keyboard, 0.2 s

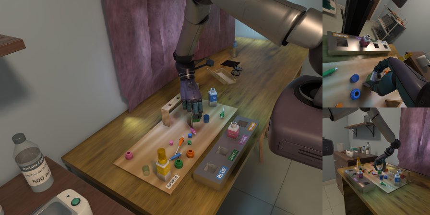R 86 563 817, 1 100 0, 14 0 -99, 27, tips 15 25 124, 23 67 125, 7 67 125, -10 40 62, -21 40 56. Base. Camera 635, -5 54 84, 100 9 0

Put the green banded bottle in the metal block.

> d5 r9 s13 e3 x14 ring 0 0 -1 little 0 1 -1
